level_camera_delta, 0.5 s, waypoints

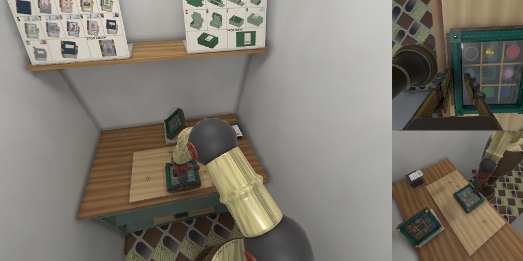R -71 913 402, 1 100 -1, -19 1 98, 30. Base. Camera 988, 0 74 67, 100 0 0

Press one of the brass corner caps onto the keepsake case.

R523473503 B500500500
